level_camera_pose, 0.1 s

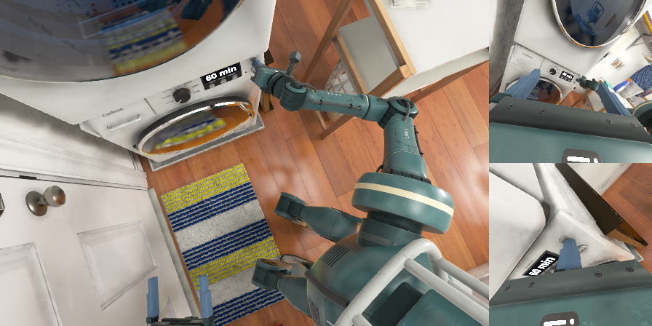R 42 870 421, -44 55 71, 83 54 10, 0. L -132 615 -166, -11 7 99, 92 -38 13, 110. Camera 1659, 1 99 12, 100 -1 0
R510718355456555571583554510000 L467654209489507599592462513110

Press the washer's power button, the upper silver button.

R512716351456555571584554510000
